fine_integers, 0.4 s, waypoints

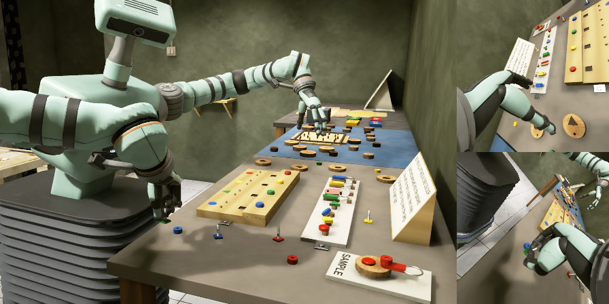R 435 -280 839, 0 0 -100, 0 100 0, 0, tips 15 32 90, 16 45 91, 6 37 57. L 593 251 930, 0 0 -100, -71 70 0, 81, tips 13 10 103, 18 -89 104, 3 -90 105. Base. Camera 776 -846 1118, -35 91 -23, 93 37 1
43538,-27962,83868,-54,31393,-73,0,1482,3160,9014,1607,4526,9119,554,3667,5685,59321,25080,92971,12071,-28960,-34,8060,1269,1029,10332,1783,-8902,10427,340,-8951,10525,0,0,0

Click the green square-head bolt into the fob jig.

46788,-19623,84511,-1179,31406,30,0,1498,3363,8908,1654,4256,8929,551,3665,5642,59376,25112,92919,12065,-28952,-29,8060,1268,1029,10332,1784,-8902,10427,339,-8950,10525,44,-75,-9
